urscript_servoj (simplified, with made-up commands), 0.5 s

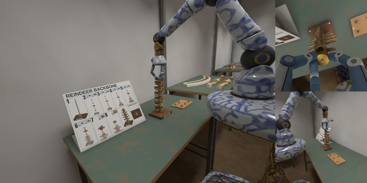R joints -26 24 -12 98 7 57 147, 508 140 1029, 2 2 -100, -71 -70 -3, 22, tips 0 -18 146, 16 16 147, -11 -12 138. Torso joints 568. Base. Camera -63 756 1168, 78 -58 -26, -61 -79 -8
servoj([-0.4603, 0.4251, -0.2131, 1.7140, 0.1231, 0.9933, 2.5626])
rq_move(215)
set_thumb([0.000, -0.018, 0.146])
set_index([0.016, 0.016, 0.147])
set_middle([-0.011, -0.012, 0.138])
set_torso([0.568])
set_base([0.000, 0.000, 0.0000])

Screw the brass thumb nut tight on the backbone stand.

servoj([-0.4597, 0.4154, -0.2149, 1.7066, 0.1183, 1.0092, 2.5586])
rq_move(199)
set_thumb([0.000, -0.025, 0.147])
set_index([0.021, 0.015, 0.147])
set_middle([-0.022, 0.004, 0.145])
